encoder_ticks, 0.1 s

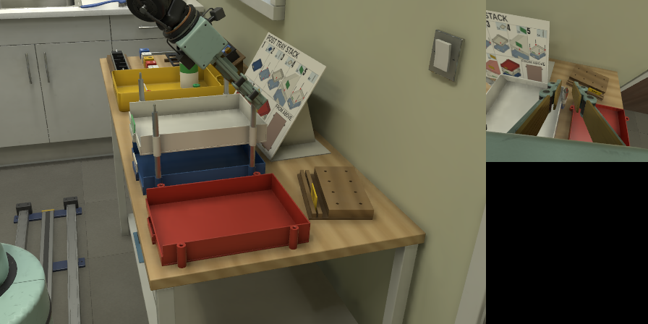R joints 50 17 132 73 -24 136, 386 -622 241, 7 -68 -73, -99 -10 0, 30. Torso joints 33. Base. Camera -780 -263 668, 86 -25 -44, -27 -96 2
2613,2243,3554,2873,1776,3591,30,33,0,0,2048

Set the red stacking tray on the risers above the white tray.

2613,2215,3533,2984,1786,3471,30,33,0,0,2048
